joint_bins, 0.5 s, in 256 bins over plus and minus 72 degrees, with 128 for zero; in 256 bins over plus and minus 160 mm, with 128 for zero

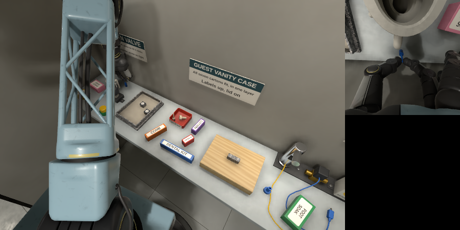R joints -23 52 18 85 -24 37 -32, 730 468 66, 15 10 -98, 9 99 11, 0, tips 0 -13 175, 30 112 167, 0 10 178, -30 113 167. Torso joints 552. Camera 102 -169 745, 55 29 -78, 41 -91 -5

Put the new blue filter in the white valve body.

129 117 131 130 131 136 127 0 128 128 128 128 120 132 128 128 128 128 121 132 128
